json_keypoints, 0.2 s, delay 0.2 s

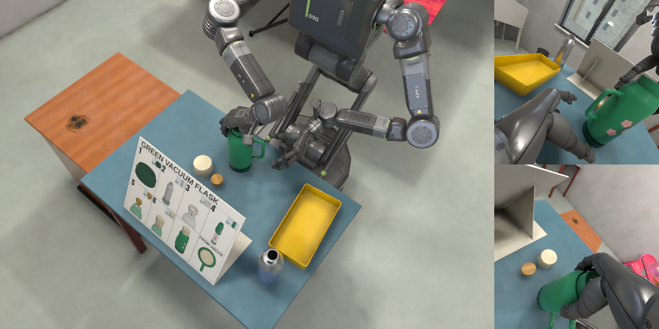R 483 -24 913, -6 1 -100, 17 -99 -2, 71, tips 16 0 125, 20 84 126, 4 89 126, -13 87 122, -27 84 109. L 394 63 816, 59 -72 -36, -77 -64 0, 96, tips 15 12 123, 24 -106 124, 6 -106 125, -10 -41 66, -22 -39 59. Base. Camera 1032 420 1926, -42 -30 -86, -62 79 2
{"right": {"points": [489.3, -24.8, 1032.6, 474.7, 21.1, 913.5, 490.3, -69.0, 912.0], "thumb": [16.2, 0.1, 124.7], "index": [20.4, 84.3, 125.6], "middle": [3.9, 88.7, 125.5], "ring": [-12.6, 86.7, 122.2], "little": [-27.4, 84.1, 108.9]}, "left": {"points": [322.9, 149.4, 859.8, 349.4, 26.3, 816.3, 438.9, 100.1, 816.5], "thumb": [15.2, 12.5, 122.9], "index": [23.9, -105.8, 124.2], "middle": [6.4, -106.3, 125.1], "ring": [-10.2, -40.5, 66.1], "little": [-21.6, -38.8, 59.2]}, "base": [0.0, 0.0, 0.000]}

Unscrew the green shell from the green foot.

{"right": {"points": [488.5, -17.0, 1022.9, 463.8, 15.9, 903.8, 498.7, -52.6, 902.5], "thumb": [18.2, 46.0, 118.7], "index": [20.4, 62.2, 122.6], "middle": [3.8, 75.6, 123.5], "ring": [-12.6, 81.7, 121.2]}, "left": {"points": [322.9, 149.4, 860.0, 349.6, 26.4, 816.5, 438.7, 100.0, 816.5], "thumb": [15.3, 12.2, 122.9], "index": [23.8, -105.9, 124.2], "middle": [6.3, -105.5, 125.1], "little": [-20.9, -38.8, 59.2]}, "base": [0.1, 0.0, 0.000]}
